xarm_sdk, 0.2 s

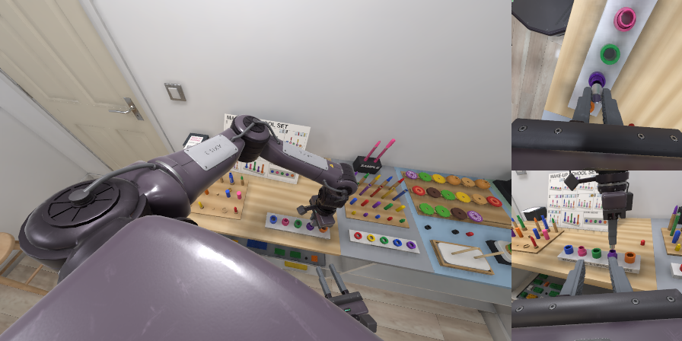R 302 -104 143, 71 67 -22, 69 -73 0, 33. L 460 -16 92, -1 0 -100, 76 65 -1, 15. Base. Head 34 53. Camera 117 39 769, 50 34 -80, 55 -83 0
right.set_servo_cartesian([302.3, -104.3, 142.8, -179.3, -77.2, 42.7])
right.set_gripper_position(259)
left.set_servo_cartesian([459.7, -15.8, 92.0, -179.5, 0.0, 130.9])
left.set_gripper_position(114)
base.move(0.0, 0.0, 0.0)
head.move(33.6, 52.8)

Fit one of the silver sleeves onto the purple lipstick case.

right.set_servo_cartesian([302.3, -104.2, 142.8, -179.6, -77.1, 43.0])
left.set_servo_cartesian([459.4, -16.5, 84.3, -179.6, -0.1, 130.9])
left.set_gripper_position(0)
